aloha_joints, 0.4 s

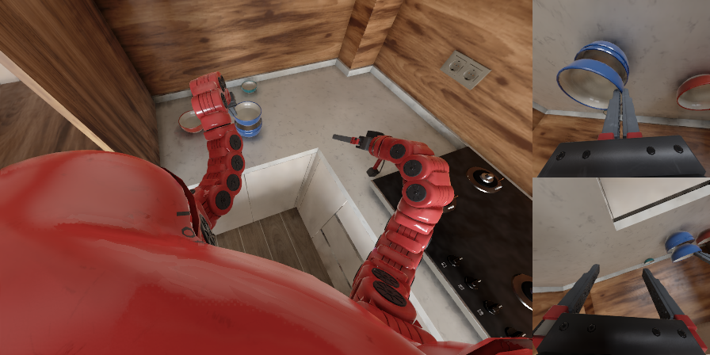R joints -1 13 14 26 63 -31 4, 700 -37 161, 54 60 -59, -48 79 36, 80. L joints 52 16 -27 22 -32 -37 0, 672 433 131, 49 10 -87, -56 80 -22, 3. Torso joints 733. Camera 146 29 683, 46 22 -86, 42 -91 0
[0.909, 0.280, -0.464, 0.383, -0.561, -0.646, -0.004, 0.04, -0.022, 0.224, 0.237, 0.451, 1.103, -0.538, 0.067, 1.00, 0.733]

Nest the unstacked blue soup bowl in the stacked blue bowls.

[0.966, 0.258, -0.487, 0.363, -0.567, -0.609, -0.022, 0.00, -0.020, 0.224, 0.237, 0.451, 1.104, -0.539, 0.068, 1.00, 0.733]
